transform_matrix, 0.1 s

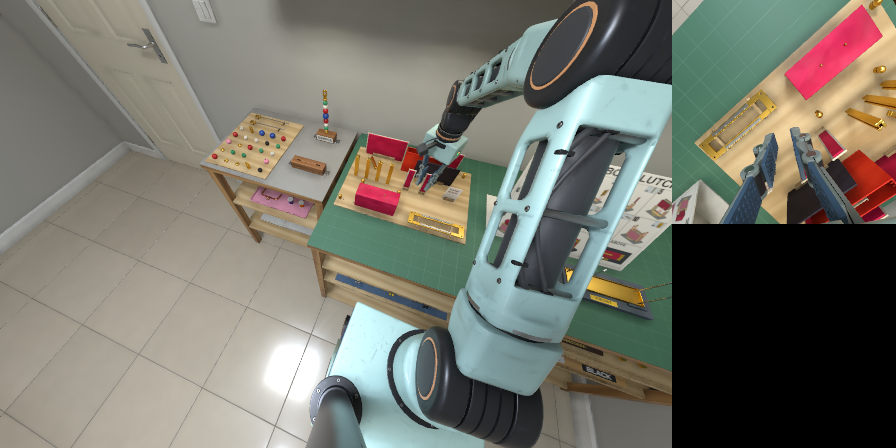R 569 98 154, 0 0 -100, 38 93 0, 22. Base. Camera -18 163 721, 48 21 -85, 40 -91 0
matrix: -0.925 0.379 -0.003 0.569 0.379 0.925 -0.002 0.098 0.002 -0.003 -1.000 0.154; gripper: 0.022
base: 0.000 0.000 0.000

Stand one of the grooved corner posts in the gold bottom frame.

matrix: -0.925 0.379 -0.003 0.569 0.379 0.925 0.002 0.098 0.003 0.001 -1.000 0.154
base: 0.001 0.004 0.045
